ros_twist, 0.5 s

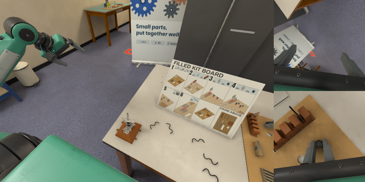R 739 -483 799, 26 42 -87, 85 -53 0, 18. L 490 550 1095, 65 -6 -76, -53 67 -51, 110. Base. Camera 128 35 1385, 65 30 -70, 42 -91 0

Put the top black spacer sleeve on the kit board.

right_twist: {linear: {x: 0.000, y: 0.000, z: 0.009}, angular: {x: 0.01, y: -0.01, z: 0.00}}
right_gripper: {position: 0.000}
left_twist: {linear: {x: 0.000, y: 0.000, z: 0.000}, angular: {x: 0.00, y: 0.00, z: 0.00}}
left_gripper: {position: 0.110}
cmd_vel: {linear: {x: 0.000, y: 0.000}, angular: {z: 0.000}}
